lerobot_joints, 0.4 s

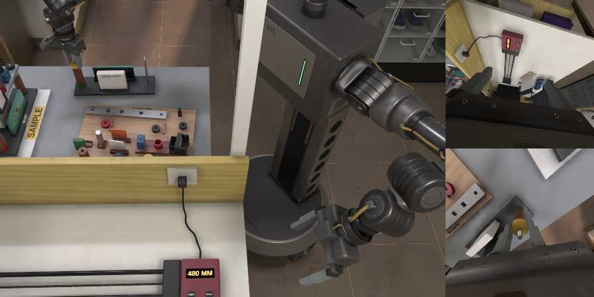R joints 104 52 -131 57 -69 23 -110, 547 -612 131, 0 0 -100, 43 -90 0, 33. L joints 148 74 -123 108 -72 22 95, 498 454 384, 47 -33 -82, 57 82 0, 110. Torso joints 745. Base. Camera 867 605 1226, -38 -44 -81, -79 61 4
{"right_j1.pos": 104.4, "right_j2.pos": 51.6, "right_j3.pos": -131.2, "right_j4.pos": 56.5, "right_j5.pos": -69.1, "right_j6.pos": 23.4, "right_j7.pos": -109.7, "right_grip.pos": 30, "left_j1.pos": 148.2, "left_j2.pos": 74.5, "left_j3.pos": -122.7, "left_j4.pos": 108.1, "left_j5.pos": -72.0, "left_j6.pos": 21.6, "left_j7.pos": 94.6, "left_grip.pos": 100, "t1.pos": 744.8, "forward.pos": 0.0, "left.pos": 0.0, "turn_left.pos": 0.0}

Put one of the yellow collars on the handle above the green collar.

{"right_j1.pos": 104.1, "right_j2.pos": 51.7, "right_j3.pos": -131.1, "right_j4.pos": 56.7, "right_j5.pos": -68.8, "right_j6.pos": 23.1, "right_j7.pos": -109.4, "right_grip.pos": 40, "left_j1.pos": 148.1, "left_j2.pos": 74.4, "left_j3.pos": -122.7, "left_j4.pos": 108.1, "left_j5.pos": -72.0, "left_j6.pos": 21.6, "left_j7.pos": 94.6, "left_grip.pos": 100, "t1.pos": 744.8, "forward.pos": 0.0, "left.pos": 0.0, "turn_left.pos": 0.0}
